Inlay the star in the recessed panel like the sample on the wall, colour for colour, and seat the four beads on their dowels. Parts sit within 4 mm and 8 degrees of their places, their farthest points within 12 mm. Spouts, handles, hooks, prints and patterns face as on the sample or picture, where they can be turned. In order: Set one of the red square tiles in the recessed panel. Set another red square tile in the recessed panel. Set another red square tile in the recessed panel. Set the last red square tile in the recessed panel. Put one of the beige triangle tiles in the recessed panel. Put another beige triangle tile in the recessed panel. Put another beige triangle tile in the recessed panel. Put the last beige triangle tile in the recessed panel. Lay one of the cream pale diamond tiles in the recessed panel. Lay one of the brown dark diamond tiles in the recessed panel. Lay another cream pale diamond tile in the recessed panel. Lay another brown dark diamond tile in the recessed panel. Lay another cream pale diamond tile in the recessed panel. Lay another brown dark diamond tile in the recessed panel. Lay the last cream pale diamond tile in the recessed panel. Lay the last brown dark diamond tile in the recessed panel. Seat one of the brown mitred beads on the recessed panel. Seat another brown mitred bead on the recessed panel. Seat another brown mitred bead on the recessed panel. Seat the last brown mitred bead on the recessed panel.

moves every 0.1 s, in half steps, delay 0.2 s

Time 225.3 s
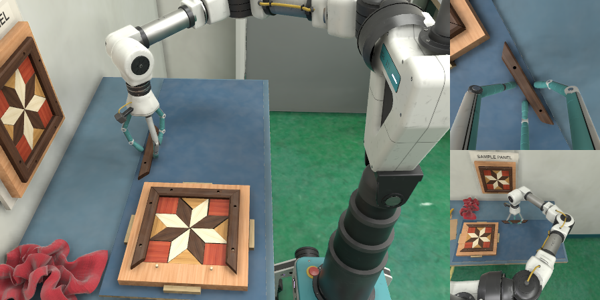C544 R444694453500600500452500588047t500470700i526515700m474515700e510610513

Rt500512500i490494500m510494500
Rt500503499i495497499m505497499
Rt500503499i494497499m505497499
Rt500505499i493495498m505498499
Rm504499499
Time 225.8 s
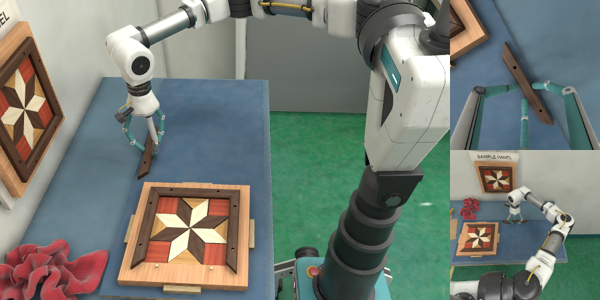C544 R444694453500600500452500588034t500477699i521512700m480511699e510610513

hold
Rt500503499m504500499
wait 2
R501482498e498488499
R502464494501498498500
R506442485500492500500
R512432468500482500500
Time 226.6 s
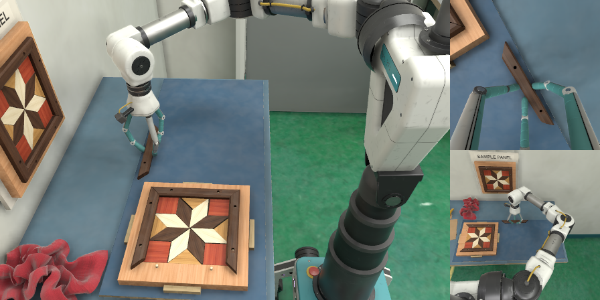C544 R444694453500600500452500588031t500480699i521512700m482510699e510610513

R520436441500468500500i493494498m503501499
R528446416500460500500
R534464400500454500500
R537480392500452500500i492496498m504498499
R538490390501450498500
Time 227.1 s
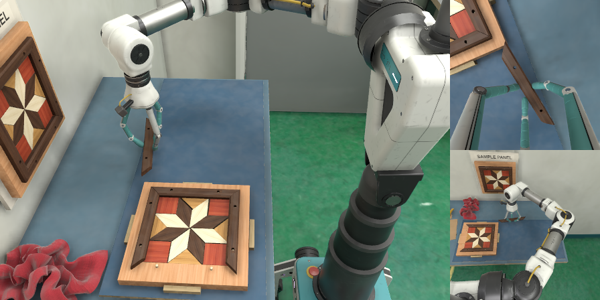C544 R447682444500600500438500578031t500480699i521512700m482510699e507604509

R538494390501450498500
R538496390500450500500
R539498388500452500500
R538498390499452502500
R539498388500452500500
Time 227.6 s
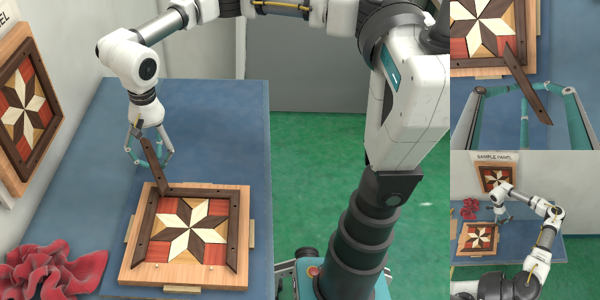C544 R454681425500600500417500556031t500480699i521513700m482509699e501604500

R538498390500450500500
R539498388498450499500i494495498m504500499
R538498390498450499500
R538498390498452499500
R538498390500452500500
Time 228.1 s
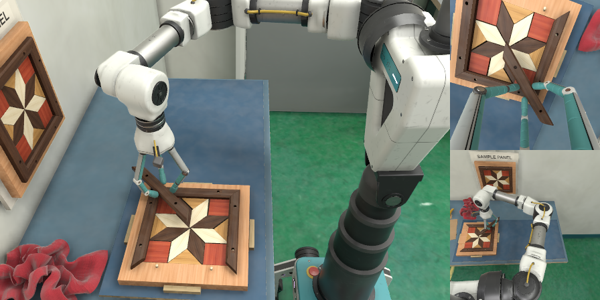C544 R462681401500600500402500521031t500480699i521512700m482510699e493605482

R539498388499452502500
R539498388499450502500
R538500390499450502500
R537504392500450500500
R536510396500452500500
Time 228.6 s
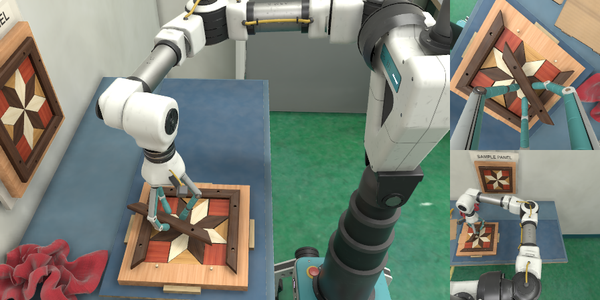C544 R469681379500600500401500487031t500480699i521512700m482510699e489605463

R529518413500458500500
R523524434499466502500
R514520463499478502500
hold
R505502493
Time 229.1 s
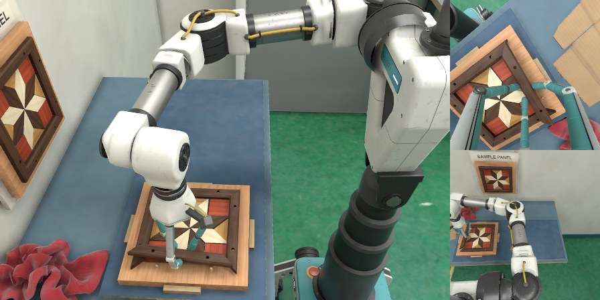C544 R475683362500600500408500460031t500480699i521512700m482510699e489606449

hold
hold
R503502499496498499500
R503506499494498498500
R502510501
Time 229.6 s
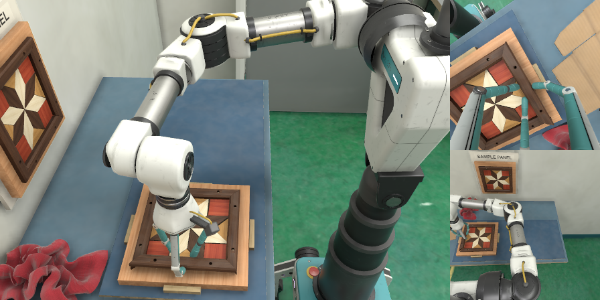C544 R475685360500600500411499455031t500480699i521512700m482510699e489607448

R502508501i494494498m504501499
R500506500
R501506498i492496498m503498499
R501506498
R503506499
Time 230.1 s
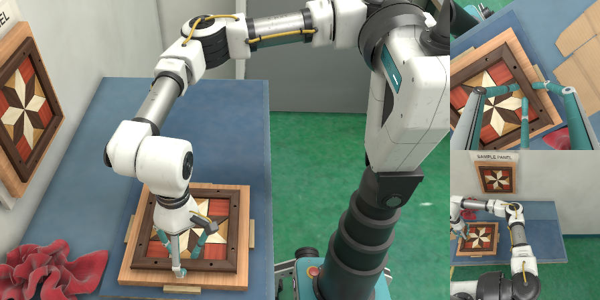C544 R475687360501600497411499455030t500480699i521512700m482510698e489609450

R503506499
hold
hold
hold
hold
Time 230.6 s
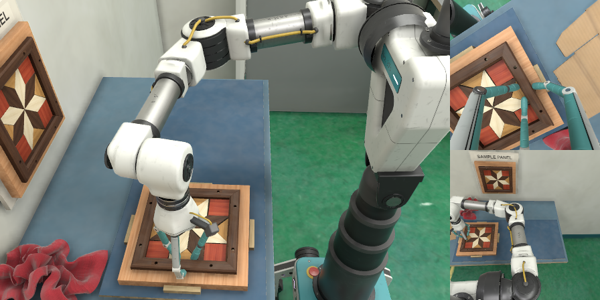C544 R476688360501600497411499454030t500480699i521512700m483508698e489610449

Rt500501500i497498499m502500500
Rt500499500i500499500m500499500
Ri501500500m499500500
Rt500498500i501501500m498501500
Rt500498500i502501500m498502500
Rt500497500i502501500m497502500
hold
Rt500498500i500500499m498502500
R501488498t500498500
R501472498m499502501
R500464494503500499500t500504500i496498500m503500501
R501472485504500500500
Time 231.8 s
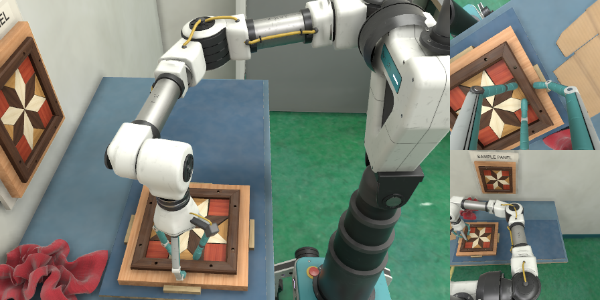C544 R476688360501600497411499455039t500474699i523514699m478511699e489609449

R501486481506502500500t500504500i497498500m504498500
R502496484i498498500m504498499
Rt500510497i488492496m513492495
R501498496t500501500i499499500m501499500
Rt500509498i490494497m510494497
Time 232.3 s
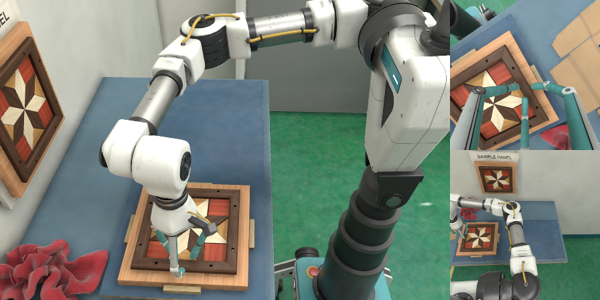C544 R475684358501600500411501455028t500480699i519511699m483510699e489607445

Rt500498502i503502503m497502503
Rt500501501i499500502m500500502
Rt500501501i500500502m500501502
Rt500504500i496498500m503498500
Rt500504500i496498500m504498500
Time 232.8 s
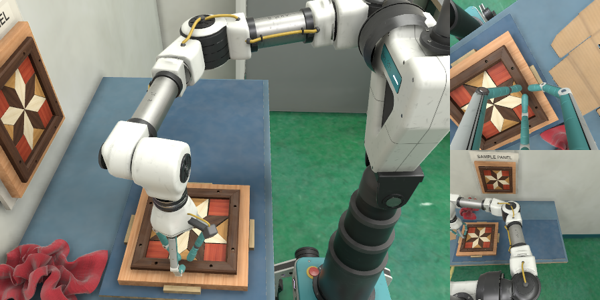C544 R475684358501600500411501455017t500485699i513508699m488507699e489607445

Rt500503500i496498500m503498500
Rt500504500i496498500m503498500
Ri496498500m504498500
Rt500504500i496498500
Rt500504500i496498500m504498500
